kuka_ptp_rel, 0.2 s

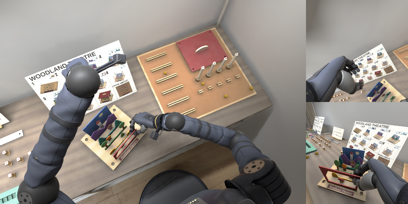R joints 17 25 -33 121 35 -67 45, 461 -15 127, -6 55 -83, 97 22 7, 0, tips 15 40 124, 25 52 126, 5 53 125, -10 43 56, -22 41 51. L joints 98 13 -62 79 58 -103 55, 609 25 447, 0 0 -100, -100 0 0, 30, tips 15 -24 124, 21 -69 126, 4 -69 125, -12 -70 122, -27 -72 109. Torso joints 786. Base. Camera 249 27 1083, 28 -19 -94, -56 -83 0

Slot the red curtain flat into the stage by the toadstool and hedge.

R: PTP_REL {A1 0.46, A2 -0.49, A3 -0.75, A4 0.06, A5 -1.40, A6 -0.91, A7 0.23}
L: PTP_REL {A1 0.01, A2 -0.06, A3 -0.02, A4 -0.07, A5 -0.01, A6 0.01, A7 -0.01}
L: GRIP(29.2)
